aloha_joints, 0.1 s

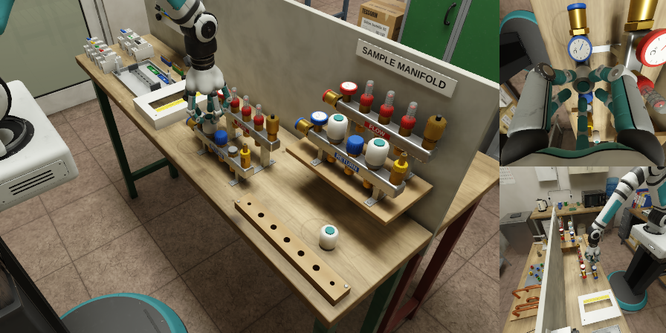R joints -4 32 113 0 35 65, 547 33 148, 0 0 -100, 49 -87 0, 44, tips 0 -30 145, 27 -9 145, 18 24 145, -18 24 145, -28 -8 145. Torso joints 842. Base. Camera 93 -744 768, 45 59 -68, 78 -62 -2
[-0.066, 0.557, 1.965, 0.000, 0.619, 1.126, 0.28, 0.000, -0.030, 0.145, 0.027, -0.009, 0.145, 0.018, 0.024, 0.145, -0.018, 0.024, 0.145, -0.028, -0.008, 0.145, 0.842, 0.000, 0.000, 0.000]

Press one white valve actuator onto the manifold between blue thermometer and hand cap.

[-0.044, 0.507, 1.973, 0.000, 0.662, 1.104, 0.30, 0.000, -0.032, 0.146, 0.030, -0.010, 0.146, 0.019, 0.026, 0.146, -0.018, 0.025, 0.146, -0.031, -0.009, 0.146, 0.842, 0.000, 0.000, 0.000]
